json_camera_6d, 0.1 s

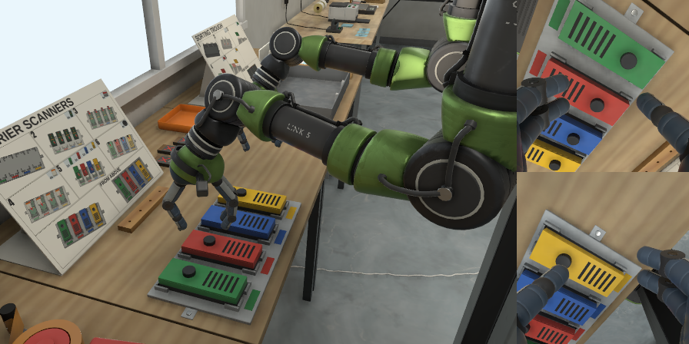R 8 -73 1035, 3 85 52, 94 -20 28, 61, tips 0 -40 145, 12 38 146, -12 38 146. L -99 88 766, 3 86 51, -99 9 -10, 60, tips 0 39 145, 12 -38 147, -12 -37 146. Base. Camera 623, 0 -86 -52
{"right": {"position": [0.008, -0.073, 1.035], "rotation": [-0.347, -0.479, 0.806, 0.938, -0.202, 0.283], "gripper": 0.061, "thumb": [0.000, -0.040, 0.145], "index": [0.012, 0.038, 0.146], "middle": [-0.012, 0.038, 0.146]}, "left": {"position": [-0.099, 0.088, 0.766], "rotation": [0.133, 0.502, -0.855, -0.991, 0.092, -0.100], "gripper": 0.060, "thumb": [0.000, 0.039, 0.145], "index": [0.012, -0.038, 0.147], "middle": [-0.012, -0.037, 0.146]}, "base": [0.000, 0.000, 0.000]}

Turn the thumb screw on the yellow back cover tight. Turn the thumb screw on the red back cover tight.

{"done": true}
